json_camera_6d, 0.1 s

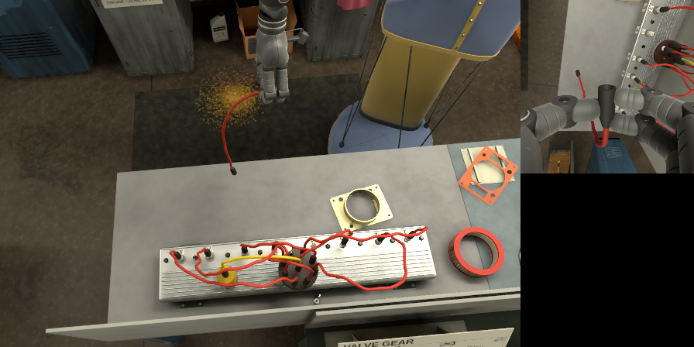R 18 -192 1019, -3 65 76, 26 74 -62, 9, tips 0 -18 158, 15 15 159, -15 13 159. Base. Camera 1350, -3 -41 -91
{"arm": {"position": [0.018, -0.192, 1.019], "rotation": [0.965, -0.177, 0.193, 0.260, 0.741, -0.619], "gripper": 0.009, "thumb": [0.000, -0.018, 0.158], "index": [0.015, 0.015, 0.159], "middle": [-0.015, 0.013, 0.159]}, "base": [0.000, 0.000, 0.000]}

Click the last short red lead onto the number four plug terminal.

{"arm": {"position": [0.018, -0.192, 1.018], "rotation": [0.965, -0.177, 0.195, 0.261, 0.741, -0.618], "gripper": 0.000, "thumb": [0.000, 0.002, 0.147], "index": [0.015, -0.004, 0.147], "middle": [-0.015, -0.005, 0.146]}, "base": [0.000, 0.000, 0.000]}
